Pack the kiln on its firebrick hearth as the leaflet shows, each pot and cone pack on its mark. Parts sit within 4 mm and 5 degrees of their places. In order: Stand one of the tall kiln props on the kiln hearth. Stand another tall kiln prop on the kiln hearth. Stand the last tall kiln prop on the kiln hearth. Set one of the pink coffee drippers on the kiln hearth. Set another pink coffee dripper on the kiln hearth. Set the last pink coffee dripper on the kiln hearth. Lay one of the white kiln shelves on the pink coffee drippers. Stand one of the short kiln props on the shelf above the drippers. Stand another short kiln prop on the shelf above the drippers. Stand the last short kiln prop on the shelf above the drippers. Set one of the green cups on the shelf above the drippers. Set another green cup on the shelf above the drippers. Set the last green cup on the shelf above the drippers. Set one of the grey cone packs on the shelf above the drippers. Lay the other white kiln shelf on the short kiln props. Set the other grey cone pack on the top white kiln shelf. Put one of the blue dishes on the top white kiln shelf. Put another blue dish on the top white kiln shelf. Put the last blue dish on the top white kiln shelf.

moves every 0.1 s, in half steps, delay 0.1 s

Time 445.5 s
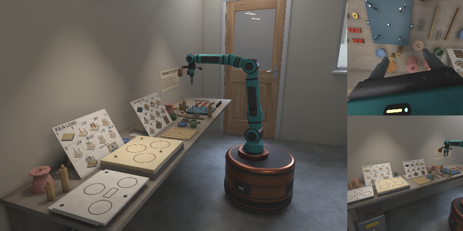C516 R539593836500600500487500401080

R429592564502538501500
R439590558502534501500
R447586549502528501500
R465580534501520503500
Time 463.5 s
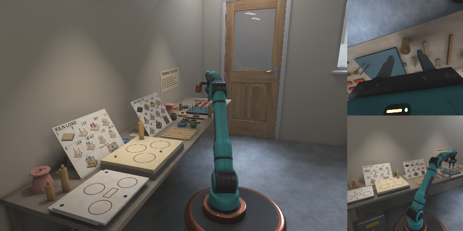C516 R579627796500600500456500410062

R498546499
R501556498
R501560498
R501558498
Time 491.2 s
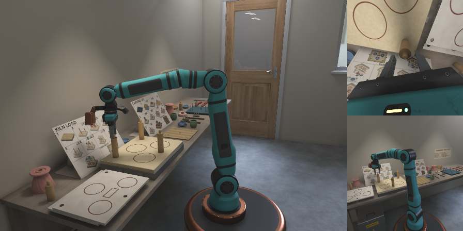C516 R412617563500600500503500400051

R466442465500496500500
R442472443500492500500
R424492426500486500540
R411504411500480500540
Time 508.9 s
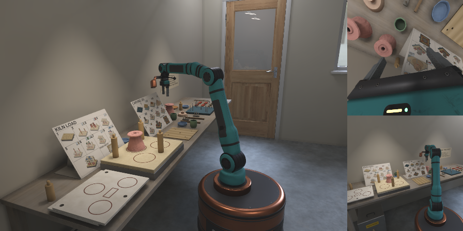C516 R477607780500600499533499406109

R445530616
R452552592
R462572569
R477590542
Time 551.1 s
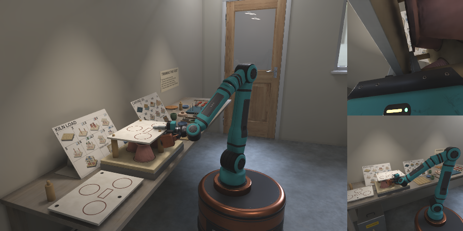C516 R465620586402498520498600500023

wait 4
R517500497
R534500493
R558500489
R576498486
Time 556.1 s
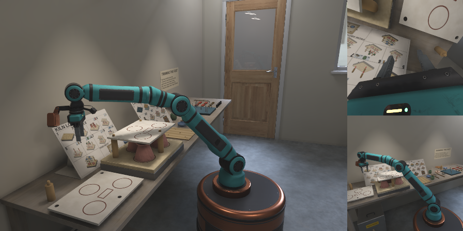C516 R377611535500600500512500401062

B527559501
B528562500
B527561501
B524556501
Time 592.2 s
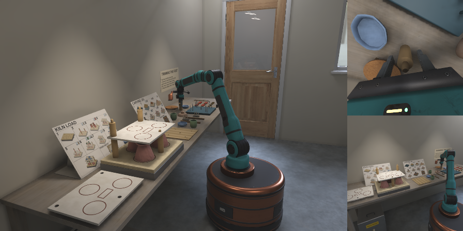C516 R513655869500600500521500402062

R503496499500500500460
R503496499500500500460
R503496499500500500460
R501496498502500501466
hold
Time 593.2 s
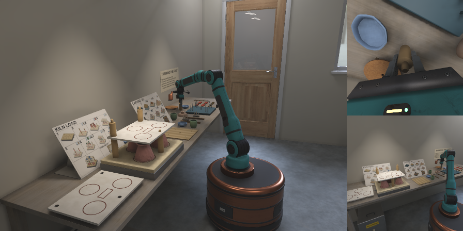C516 R513655869500600500521500402033

R500446480
R498436460
R495432429
R492436402
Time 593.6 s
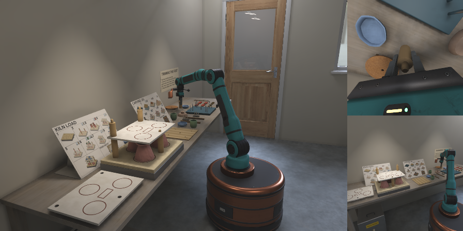C516 R513648866500600500521500402033

R490442381
R489450370
R487458364
R488462363
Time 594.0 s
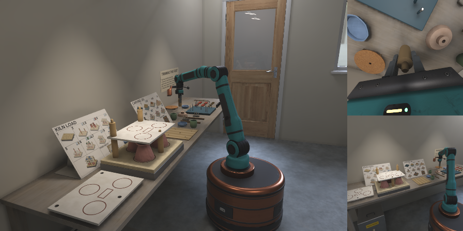C516 R511639846500600501521501402033

R487462360
R487462360
R488464361
R488466363
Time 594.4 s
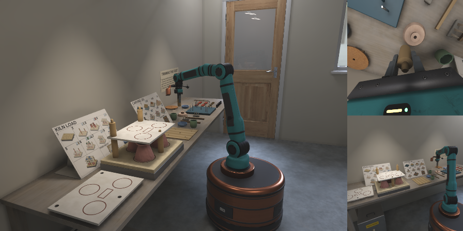C516 R509633823500600501521501402033

R486466362
R486466362
R487468360
R487468360
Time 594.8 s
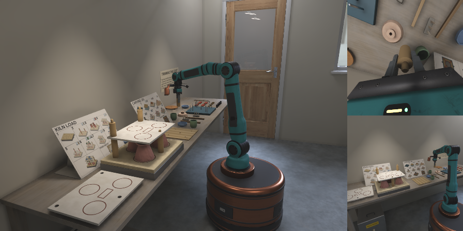C516 R506628800500600501521501402033

R484468361498498499500
R484470361
R484470361
R484472361
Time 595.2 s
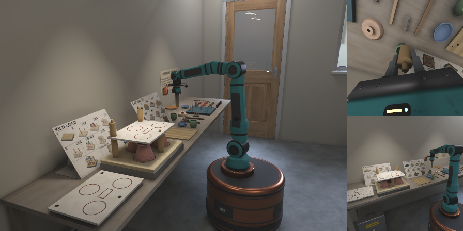C516 R503623777501600501522500402033

R482470360499500502500
R482472360
R482472360
R482472360
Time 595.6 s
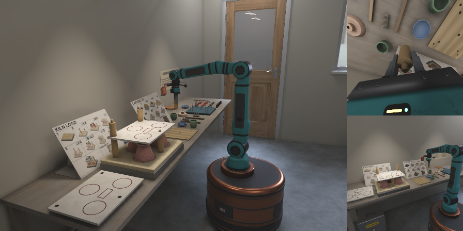C516 R501619754500600501522501402033

R482472360
R482472360497498501500
R482472360
R482472360
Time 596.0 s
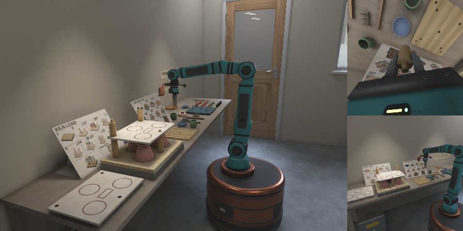C516 R498615730500600501522501403033

R480472359
R480472359
R480472359
R480472361
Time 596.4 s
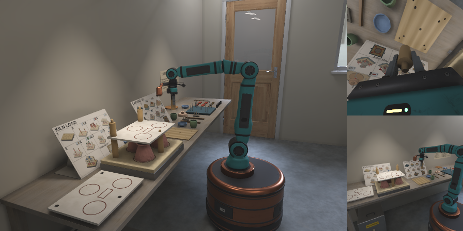C516 R494611707500600500523500403033

R480472361500498500500
R480472361
R482472360
R482472360
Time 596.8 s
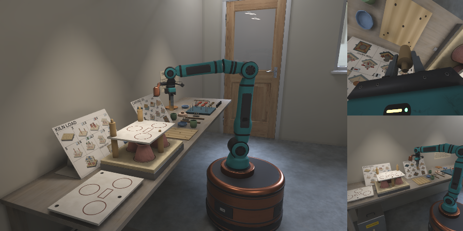C516 R491607684500600501524501403033

R480472359
R480474361
R480476361
R480476359
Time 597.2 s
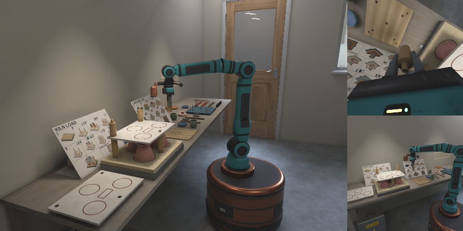C516 R488603661500600501524501403033

R480476359
R480476359497498501500
R480476361
R480476361
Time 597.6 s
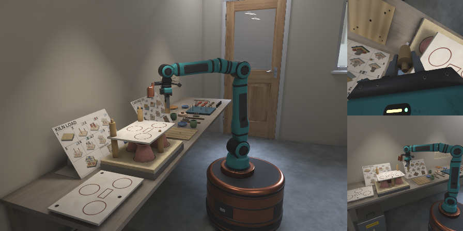C516 R485599637500600501524501403033

R479478358
R479478358
R480480359
R481480362
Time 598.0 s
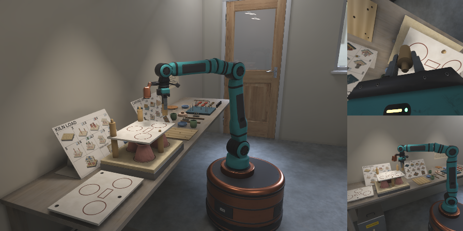C516 R481596614500600501525501403033

R481484362
R482488366
R484498376
R485508392
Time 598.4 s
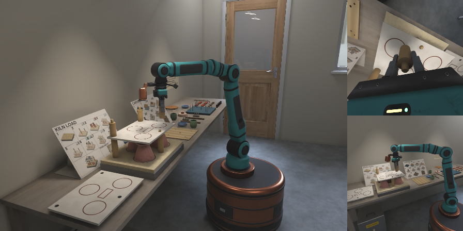C516 R478594591500600500525501403033

R490522416
R493534442
R499536469
R500532489
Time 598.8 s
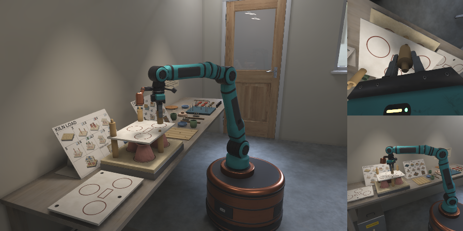C516 R476598576500600500525500403033

R500518500
R501508503
hold
hold
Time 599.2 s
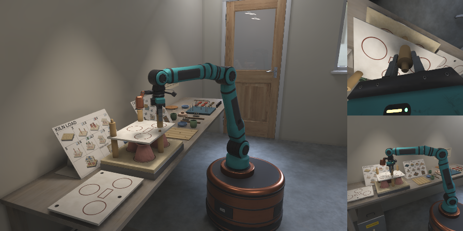C516 R476602576500600500524500403033

hold
hold
hold
R503496503
R502496505
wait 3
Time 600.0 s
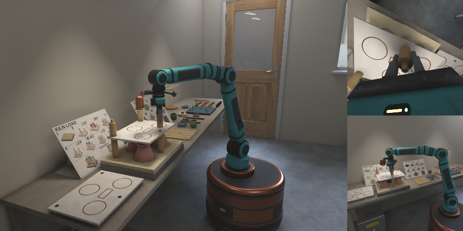C516 R476602576500600500524500403033

R501504503
R498512504
R498520504
R498522504
R501520503
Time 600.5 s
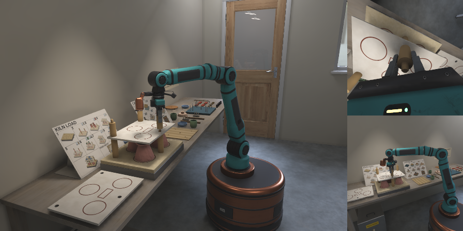C516 R475605576500600500524500403033

R501518503
R502514501
R502510501
R502506501
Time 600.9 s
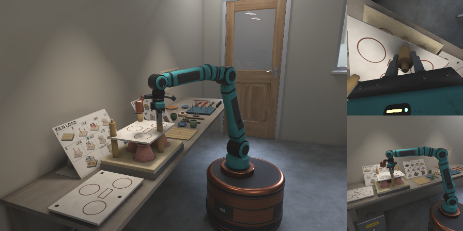C516 R475608576500600500524500403033

R503502503500500500518
hold
hold
hold
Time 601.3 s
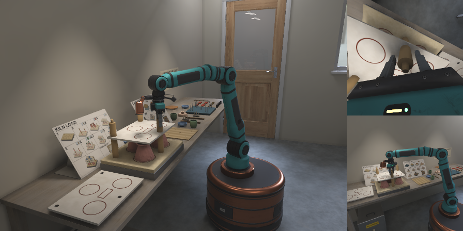C516 R475609576500600500524500403051

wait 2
R502482501
R502466501
R502440501
R501422503
R502408505
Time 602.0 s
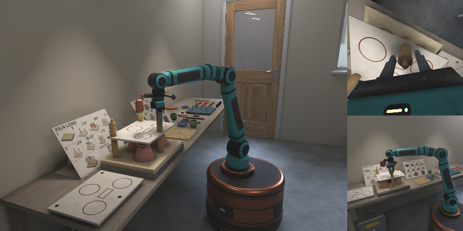C516 R475605576500600500524500403051

R504408511
R512424527
R522444547
R533472577
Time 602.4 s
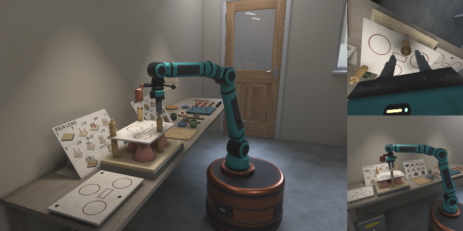C516 R476591577500600500524500403051

R541494598500500500533
R548514616
R550524626
R553530630
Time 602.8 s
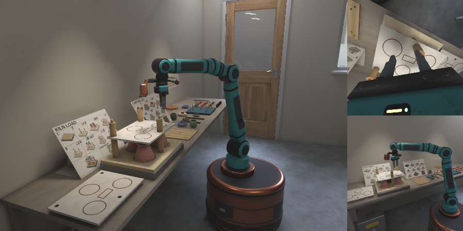C516 R481588592500600500524500403051

R552532631
R551534629
R551536629
R551538629
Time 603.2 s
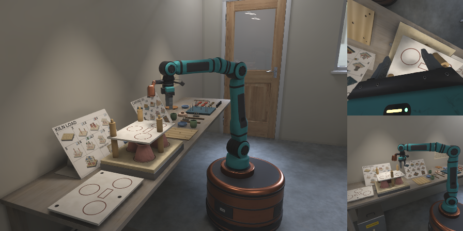C516 R490594613500600500524500403084

R553540630502498501500
R551540629
R551540629
R551540629
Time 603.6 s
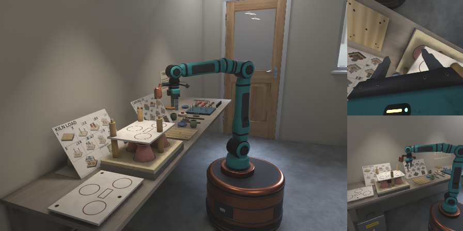C516 R498601635500600500525500403084

R551540629
R552540627
R550540626
R552540627
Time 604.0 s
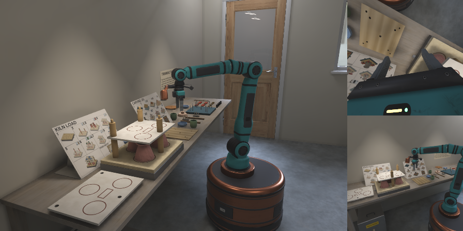C516 R506608656500600500525500403084

R552540627
R552540627500498500500
R550540626
R550542628
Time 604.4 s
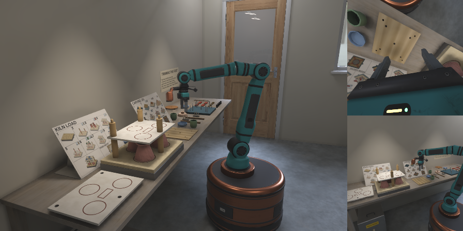C516 R515616678500600499525500403084

R550544628
R550548626
R551548624
R549550623
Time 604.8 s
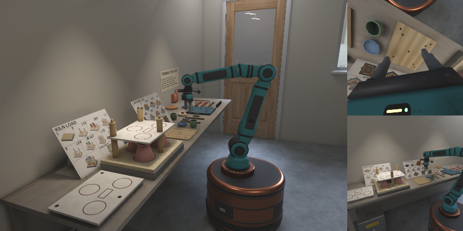C516 R523623699500600499526499403084

R547552618
R544558606
R536560589
R527564563
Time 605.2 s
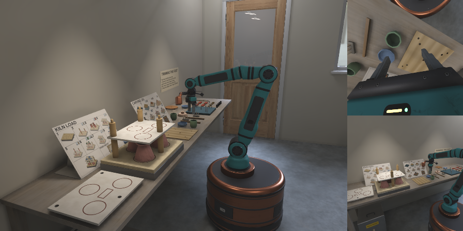C516 R531633718500600499526499403084

R517560541
R508552521
R505538509
R501522503
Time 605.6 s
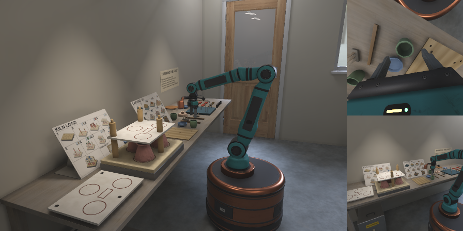C516 R535643727500600499526499403084

hold
hold
hold
hold
hold
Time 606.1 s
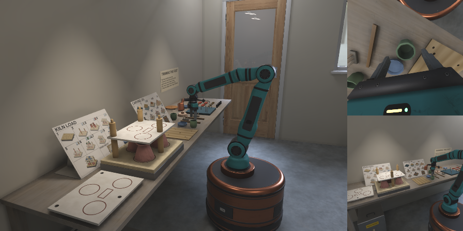C516 R535646727500600500526500403084

hold
R501500498
R502500496
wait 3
R503508499
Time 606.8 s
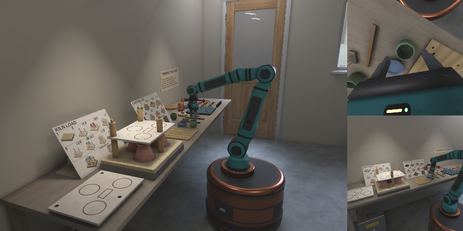C516 R535646727500600500526500403084

R504518500
R504532500
R504540500
R502544501
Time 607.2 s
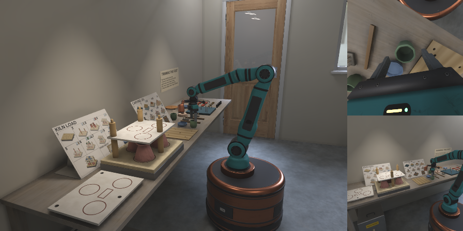C516 R535650727500600500526500403084

R503542499
R502534501
R503526499
hold
